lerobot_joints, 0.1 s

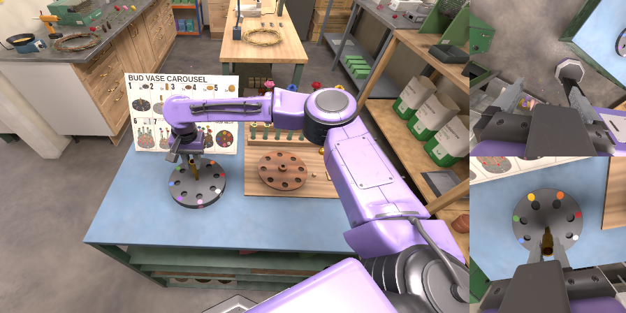R joints 99 21 75 80 -50 -96 111, 551 -61 118, -1 0 -100, -43 -91 0, 23. L joints 161 -17 -59 91 63 -115 -18, 374 453 443, 0 0 -100, 0 -100 0, 94. Torso joints 823. Base. Head -23 50. Camera 122 -30 635, 60 -25 -76, -38 -92 0
{"right_j1.pos": 99.4, "right_j2.pos": 20.9, "right_j3.pos": 75.1, "right_j4.pos": 80.0, "right_j5.pos": -49.5, "right_j6.pos": -96.5, "right_j7.pos": 111.4, "right_grip.pos": 25, "left_j1.pos": 161.3, "left_j2.pos": -17.0, "left_j3.pos": -59.1, "left_j4.pos": 90.6, "left_j5.pos": 62.7, "left_j6.pos": -114.6, "left_j7.pos": -17.7, "left_grip.pos": 100, "t1.pos": 823.2, "forward.pos": 0.0, "left.pos": 0.0, "turn_left.pos": 0.0, "pan.pos": -22.5, "tilt.pos": 49.6}

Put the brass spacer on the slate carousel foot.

{"right_j1.pos": 95.5, "right_j2.pos": 20.5, "right_j3.pos": 74.2, "right_j4.pos": 79.5, "right_j5.pos": -54.2, "right_j6.pos": -92.5, "right_j7.pos": 110.1, "right_grip.pos": 0, "left_j1.pos": 161.3, "left_j2.pos": -17.0, "left_j3.pos": -59.1, "left_j4.pos": 90.6, "left_j5.pos": 62.7, "left_j6.pos": -114.7, "left_j7.pos": -17.7, "left_grip.pos": 100, "t1.pos": 823.2, "forward.pos": 0.0, "left.pos": 0.0, "turn_left.pos": 0.0, "pan.pos": -22.5, "tilt.pos": 49.6}
